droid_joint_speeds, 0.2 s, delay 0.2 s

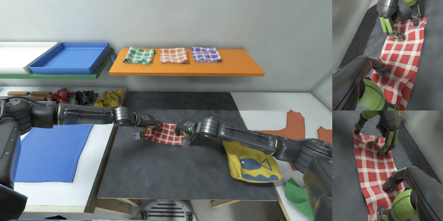R joints 52 42 -81 111 36 -52 37, 439 -74 17, 1 1 -100, 77 64 2, 39, tips 15 20 124, 24 74 125, 6 74 124, -9 40 61, -21 40 55. L joints 82 40 -116 101 58 -25 25, 466 89 15, 1 0 -100, -58 81 -1, 76, tips 15 -1 126, 23 -92 126, 6 -92 125, -10 -41 60, -21 -40 54. Torso joints 464. Base. Camera 101 1 610, 66 1 -75, 2 -100 0

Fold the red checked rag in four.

[0.00, 0.00, 0.00, 0.00, 0.00, 0.00, 0.00, 0.41, 0.000, -0.014, 0.000, 0.000, 0.000, 0.000, 0.000, 0.000, 0.000, 0.000, 0.000, 0.000, 0.000, 0.000, 0.000, 0.00, 0.01, 0.00, 0.01, 0.00, 0.00, 0.00, 0.18, 0.000, 0.000, 0.000, 0.000, 0.000, 0.000, 0.000, 0.000, 0.000, 0.000, 0.000, 0.005, -0.001, 0.003, 0.005, 0.000, 0.000, 0.000, 0.00]
